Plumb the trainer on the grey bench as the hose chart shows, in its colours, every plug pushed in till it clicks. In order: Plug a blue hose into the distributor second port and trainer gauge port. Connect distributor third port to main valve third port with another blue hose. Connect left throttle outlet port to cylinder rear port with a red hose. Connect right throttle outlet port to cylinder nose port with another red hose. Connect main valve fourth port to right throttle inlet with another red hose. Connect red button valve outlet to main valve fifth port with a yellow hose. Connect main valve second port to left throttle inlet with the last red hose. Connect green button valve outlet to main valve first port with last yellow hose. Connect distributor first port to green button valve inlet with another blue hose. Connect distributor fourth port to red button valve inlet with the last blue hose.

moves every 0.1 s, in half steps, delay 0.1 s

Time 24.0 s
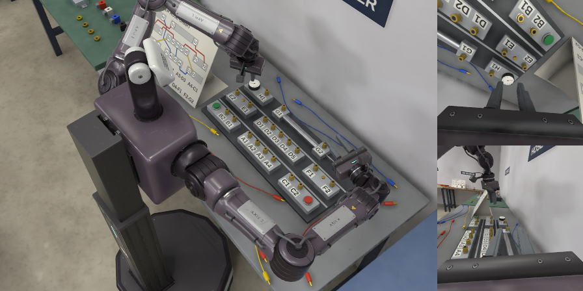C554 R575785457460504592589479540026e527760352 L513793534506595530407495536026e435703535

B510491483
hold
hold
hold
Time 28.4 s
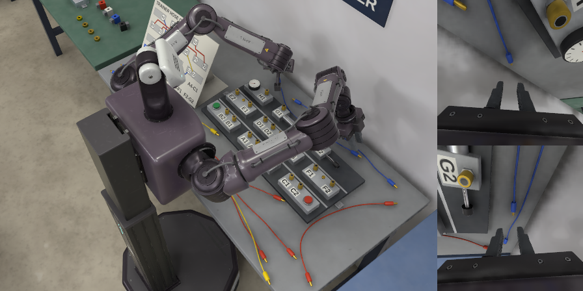C554 R602816475541589479560491580026e548729425 L541816572510575565402498517026e469728535

R503524510475500481500 L503526503508496498500e518538496
R499524504478498484500 L500522500506496498500
R499518503484498488500 L498516501506498498500
R497508499 L497508499
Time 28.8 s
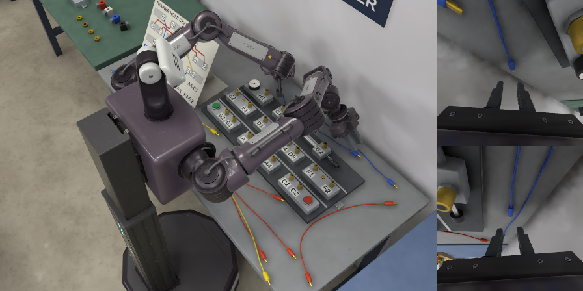C554 R603822478553576463558499581026e542736441 L542822574510571570401500514026e472734535

hold
hold
hold
hold
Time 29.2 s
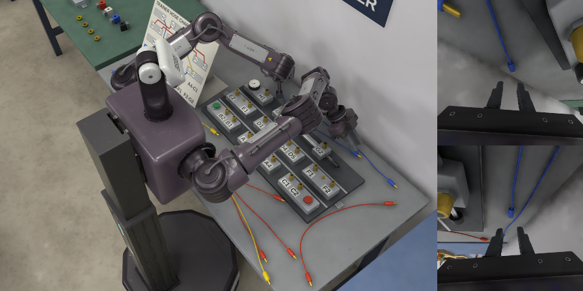C554 R603823478554575461558500581026e541738444 L542823574510570570401500514026e473735534

L498498501
R499500498
R501500496
hold
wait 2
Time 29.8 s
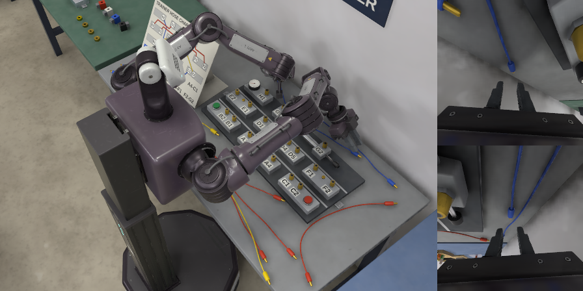C554 R603823478554575461558500581026e541738444 L542823574510570570401500514026e473735534

R498514501 L497514499
R498532501499500498500 L499532496497498499500e509534501
R497536499 L499536496e507544508
R499532498 L497532499
